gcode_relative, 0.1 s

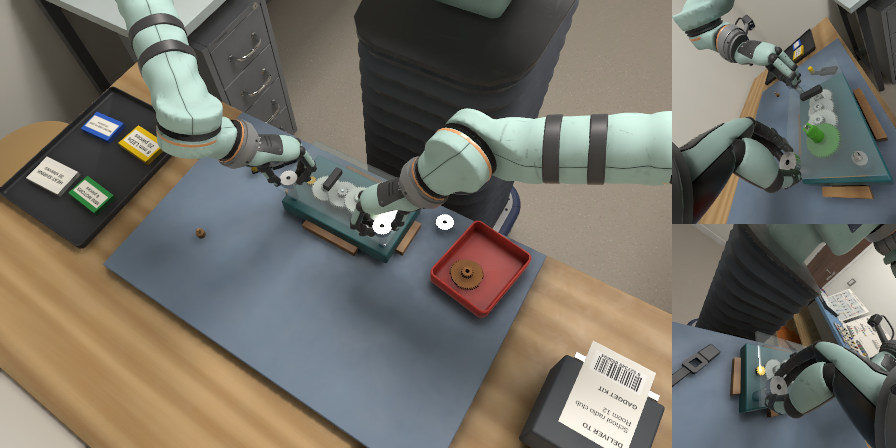R 429 -79 919, 0 -1 -100, -74 67 -1, 20, tips 12 22 104, 18 55 106, 3 54 105. L 428 89 919, 0 1 -100, -54 84 1, 20, tips 11 -24 104, 18 -56 106, 3 -57 105. Base. Camera 734 285 1558, -37 -34 -86, -55 83 -10

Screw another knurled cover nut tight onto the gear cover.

T1 G91 G1 X0.0 Y0.0 Z0.0 A0.1 B0.0 C-9.7 S5.5
T2 G91 G1 X1.7 Y0.3 Z-0.1 A0.3 B-0.3 C-10.0 S5.3
